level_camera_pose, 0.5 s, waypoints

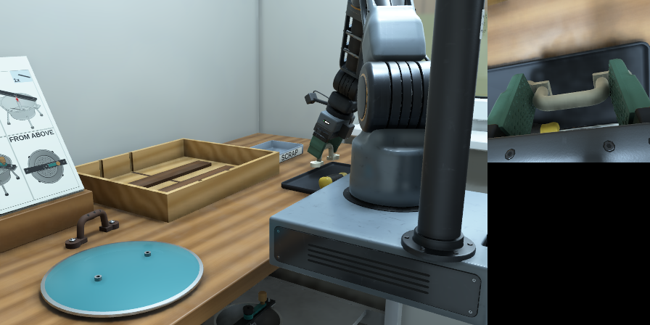R 205 296 1279, -31 92 26, 63 0 78, 72. Base. Camera 368, 0 25 97, 100 1 0
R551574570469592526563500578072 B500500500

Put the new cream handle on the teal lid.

R513568539481597517561498579062
